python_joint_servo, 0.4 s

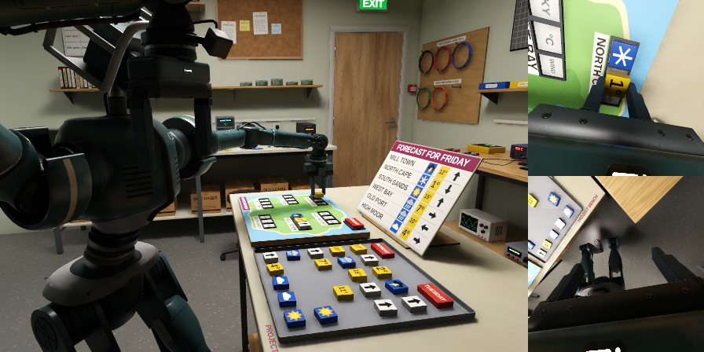R joints 152 45 -118 104 -46 100 -128, 358 -213 366, 0 0 -100, 0 -100 0, 110. L joints 99 87 -110 48 -82 82 -97, 305 742 60, 1 0 -100, 84 54 1, 35. Torso joints 393. Base. Camera 648 -583 433, -40 89 -22, 92 40 -2
right.servo_j([2.661, 0.784, -2.066, 1.815, -0.796, 1.741, -2.236])
right.gripper.move(0.110)
left.servo_j([1.729, 1.517, -1.923, 0.838, -1.427, 1.428, -1.695])
left.gripper.move(0.035)
torso.move(0.393)
base.move(0.000, 0.000, 0.000)

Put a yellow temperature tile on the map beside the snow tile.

left.servo_j([1.721, 1.516, -1.927, 0.839, -1.420, 1.417, -1.695])
left.gripper.move(0.027)
